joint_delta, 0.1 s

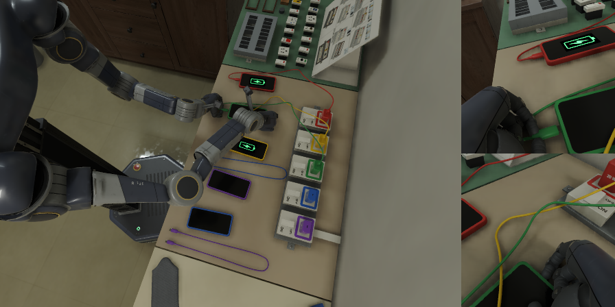R joints -4 61 -76 37 55 -39 55, 629 101 1, -14 43 -89, 99 1 -16, 17, tips 19 27 104, 16 75 108, 6 44 64, -10 42 57, -22 41 52. L joints 34 14 -71 92 -29 -90 118, 481 162 -5, 40 -12 -91, -25 -97 2, 0, tips 19 -40 105, 19 -57 106, 7 -45 62, -10 -43 56, -22 -42 51. Torso joints 578. Base. Camera 466 -386 920, 2 36 -93, 99 -15 -4

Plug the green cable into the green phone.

R493493499491506503492485t498501501i501490498m500500499r499501500l500501499 L489510503490508502506500t503478484i505520486m500500500r500500500l500500500 B500500500
